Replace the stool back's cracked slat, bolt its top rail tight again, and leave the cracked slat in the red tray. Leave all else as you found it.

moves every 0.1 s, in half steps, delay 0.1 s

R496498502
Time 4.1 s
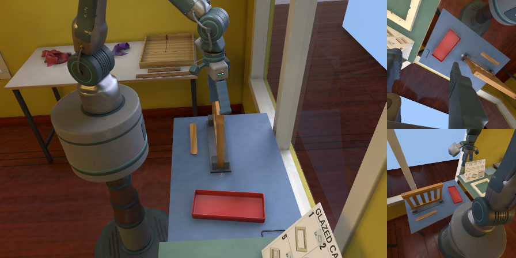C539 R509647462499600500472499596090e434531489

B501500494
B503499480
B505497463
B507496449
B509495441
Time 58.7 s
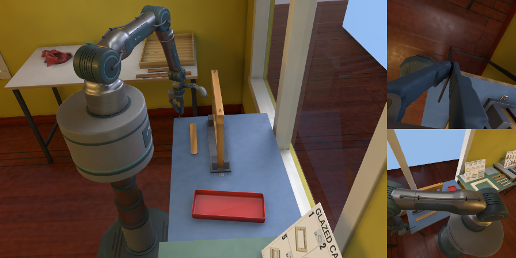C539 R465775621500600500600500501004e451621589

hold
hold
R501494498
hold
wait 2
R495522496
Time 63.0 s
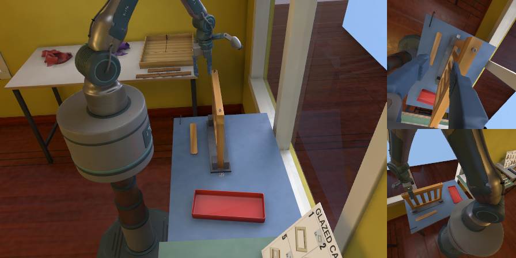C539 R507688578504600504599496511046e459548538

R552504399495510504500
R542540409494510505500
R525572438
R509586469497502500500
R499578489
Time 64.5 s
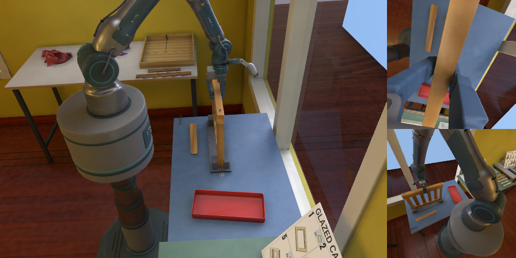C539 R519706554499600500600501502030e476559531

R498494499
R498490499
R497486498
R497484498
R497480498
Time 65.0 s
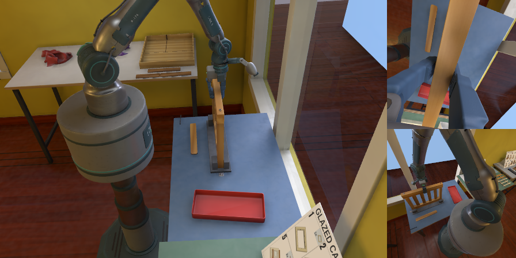C539 R519705554500600500600500502029e475558531

R498476499
R498474499
R498474499
hold
R498492496
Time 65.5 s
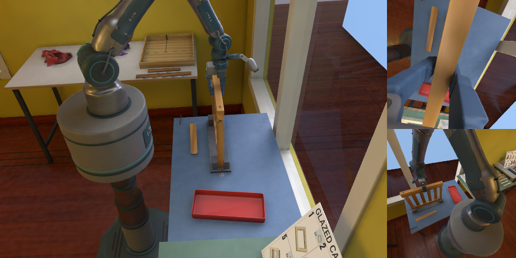C539 R519700554500600500600500502029e473555530

hold
hold
hold
hold
R496494499
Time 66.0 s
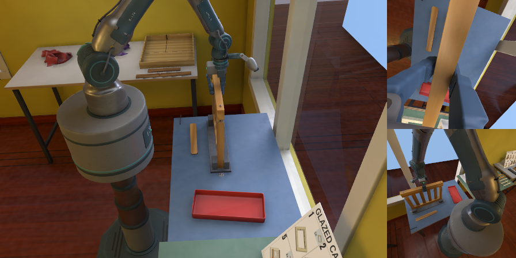C539 R519700554500600500600500502029e472555530

hold
R496496499
hold
hold
hold
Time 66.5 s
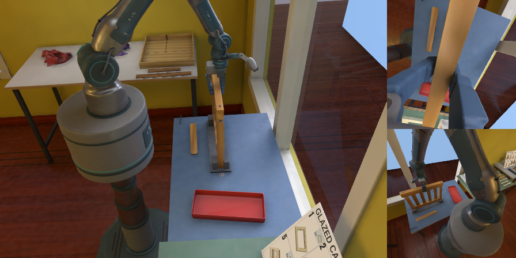C539 R519700554500600500600500502029e472555530

R525476481504504495500
R554464466505508491500
R571476466505510491500
R574510479502508494500
R562558495498502499500
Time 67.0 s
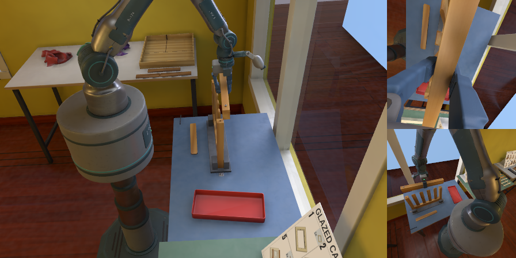C539 R528696549505600503600496497029e474554525

R544596506496498505500
R530614510496496505500
R523616510499496504500
R521616509499496504500
R524618508
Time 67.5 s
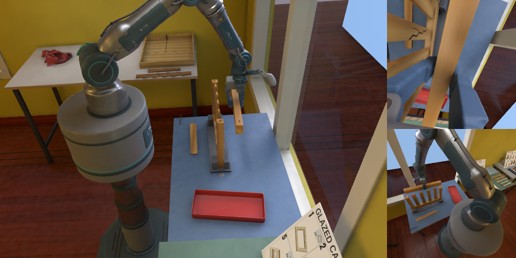C539 R541721551501600501600499498029e490577530

R525618509500496500500
R523618510500496500500
R523616510
R523614510501498496500
R515604507
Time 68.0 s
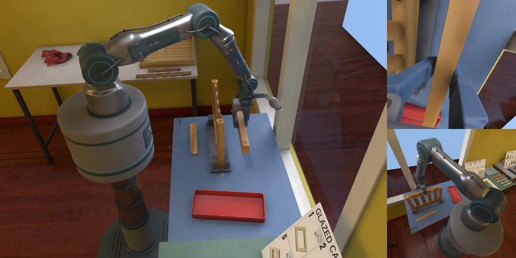C539 R548754553498600500600502500029e501609534

R508592503502498497500
R502570501
R497548500
R497524500
hold
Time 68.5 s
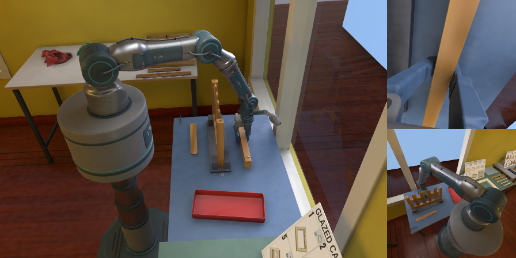C539 R551777554500600501600500502030e502632534

R498498499
R498500499
hold
hold
R497502498501500498515
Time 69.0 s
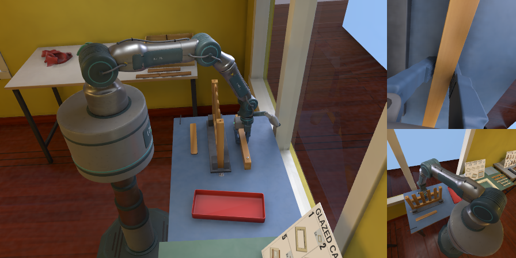C539 R551778555499600500600501502030e502634534

hold
hold
hold
R498492499
R501466498
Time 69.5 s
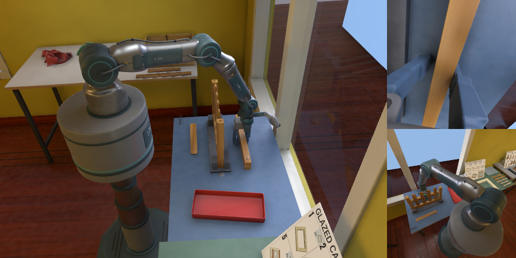C539 R551779555500600501600500502045e502635534

R504434498499498502500
R495406496498488509500
R476398495498474516500
R455408490500454530500
R437422490506438542500
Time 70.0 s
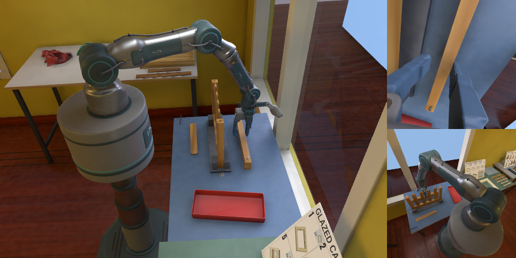C539 R550762554494600500599506511045e502618534

R436432488513434548500
R439434494522434547500
R447438513529434545500
R456444532534436541500
R457450543539438538500
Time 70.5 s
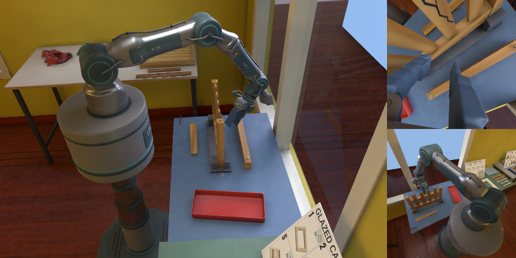C539 R535743553457590498567533567045e502613532

R460452545543440536500
R463456542544444534500
R466460537541452532500
R471468531536462525500
R476474525530470520500
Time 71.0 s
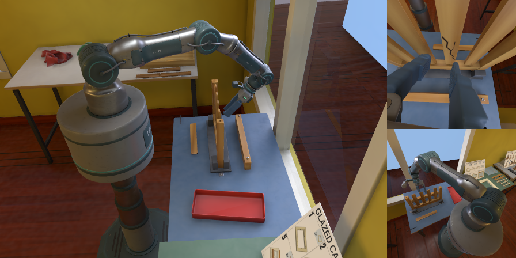C539 R526731565432573498512514598045e501623536

R483484512517484513500
R492494501506496505500
hold
hold
hold
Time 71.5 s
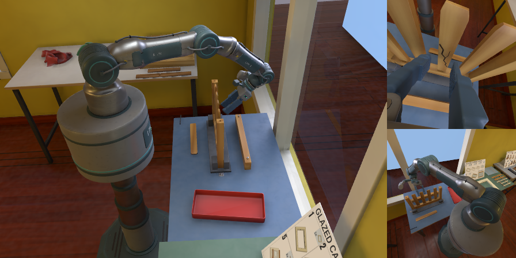C539 R523728568426567498498500600045e501627538

R481510498
R464524498
R462526496
R472518496
R484508495
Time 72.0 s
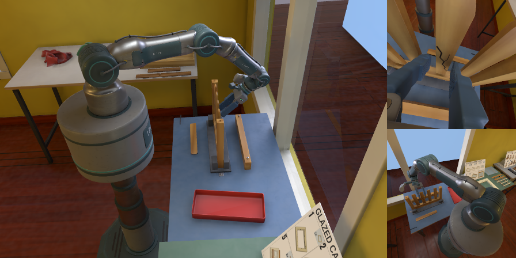C539 R517733568425566499498500600045e500626539

R493500492
hold
hold
R497498498500500500460
R497498498500500500460
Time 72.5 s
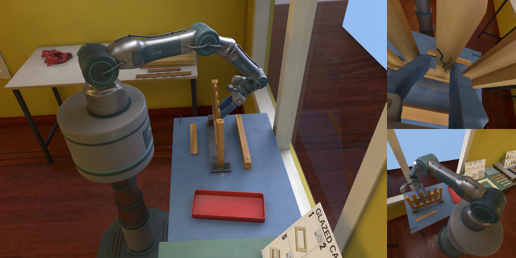C539 R516734567425567499498500600045e500625539

R497498498500500500460
R498496499500500500467
hold
hold
R497492498
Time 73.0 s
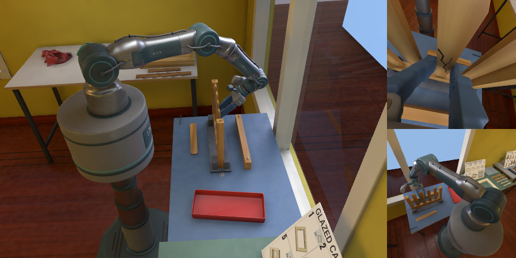C539 R516734567425566498498500600033e500626539

R497472498
R497448498
R498434496
R498434496
R497458498
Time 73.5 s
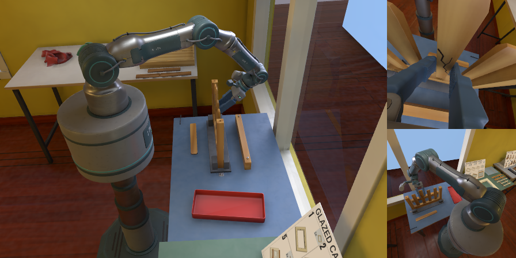C539 R515725567426567499498500600033e500616539

R498484499
hold
hold
R500492497501500496500
R522468501505498481500
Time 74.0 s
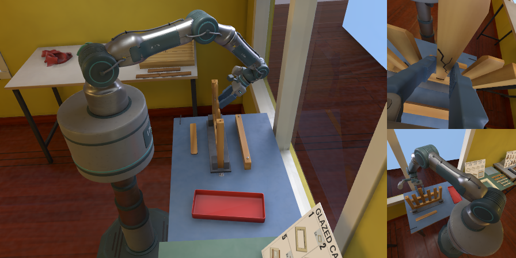C539 R516720567425566498498500600033e500613538

R544444501508496460500
R558428474509496442500
R557428438508496433500
R541448403503498440500
R519474383499502452500
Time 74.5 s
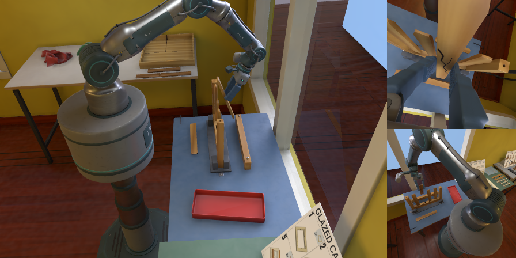C539 R527708562456590503494494600033e492582533

R503496374498504460500
R496504371496506466500
R490508371495506471500
R490508371496508472500
R490508371495508471500
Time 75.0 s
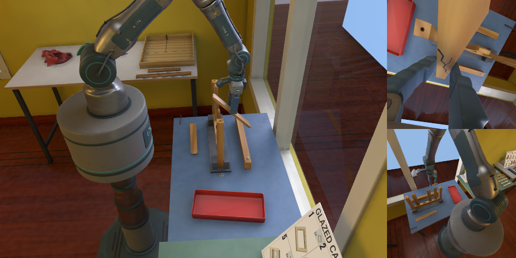C539 R529706529492600503496496600033e484561515

R489508370495510471500
R490508371495510471500
R490510371495510471500
R489514376495512471500
R489520380495512471500
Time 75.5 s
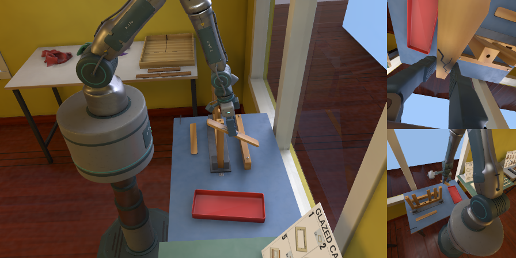C539 R528708495520598500504499600033e481555495

R487536379492510471500
R484554387492510471500
R481578407494508472500
R478598430495504474500
R477614457495500476500
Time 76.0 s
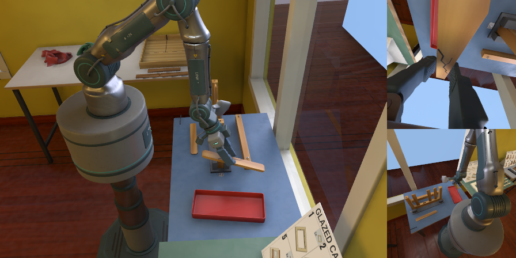C539 R525720466546589494512501599033e487568472

R476620479497500478500
R477620490499500479500
R478618493499500479500
R484602495499500484500
R490582500499500492500
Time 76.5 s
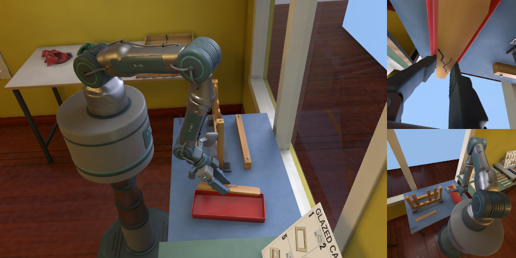C539 R520751458563577492512500599033e498608454

R494550501
hold
hold
hold
hold
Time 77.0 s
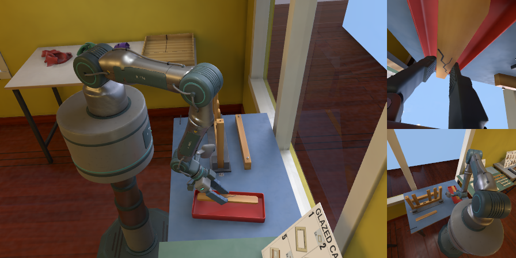C539 R519762458566575492512500599033e498623451

hold
R499498504
R498500506
hold
R499498502
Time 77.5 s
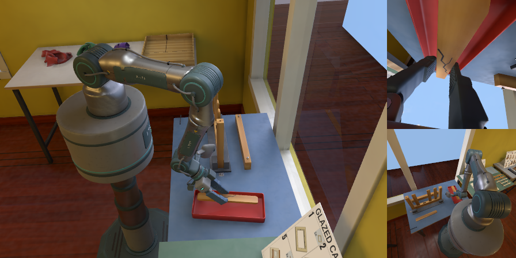C539 R519763458566575492512500599033e498623452

hold
R499496502
hold
hold
hold
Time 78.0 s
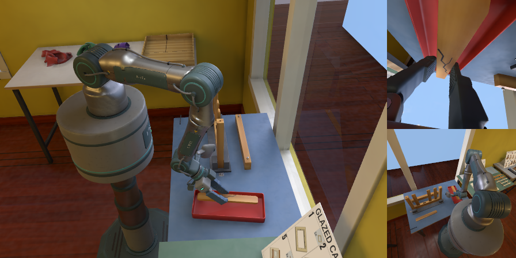C539 R519763458566575492512500599033e498623452

R499502502
R499528502501502498500
R499554502
R499558502
R499546502
